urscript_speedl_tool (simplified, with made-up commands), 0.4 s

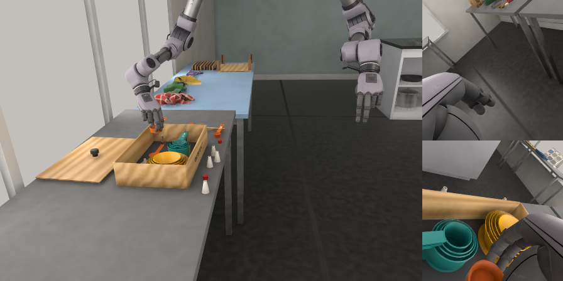R -240 444 1237, 1 100 0, 54 0 -84, 44, tips 15 16 124, 23 75 125, 5 74 125, -12 41 60, -27 39 54. L 499 362 1070, 0 100 0, 31 0 95, 96, tips 15 10 123, 26 -104 125, 5 -104 125, -11 -40 66, -27 -38 59. Base. Camera 573, -1 38 92, 100 4 0

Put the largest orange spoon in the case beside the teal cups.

right: speedl(in_tool([-0.043, 0.010, 0.083, 0.01, -0.01, -0.02]), a=5)
right: rq_move(178)
right: set_thumb([0.000, 0.000, 0.000])
right: set_index([0.000, 0.000, 0.000])
right: set_middle([0.000, 0.000, 0.000])
right: set_ring([0.000, 0.000, 0.000])
right: set_little([0.000, 0.000, 0.000])
left: speedl(in_tool([0.000, 0.000, 0.000, 0.00, 0.00, 0.00]), a=5)
left: rq_move(0)
left: set_thumb([0.000, 0.000, 0.000])
left: set_index([0.000, 0.000, 0.000])
left: set_middle([0.000, 0.000, 0.000])
left: set_ring([0.000, 0.000, 0.000])
left: set_little([0.000, 0.000, 0.000])
set_base([0.000, 0.000, 0.000])
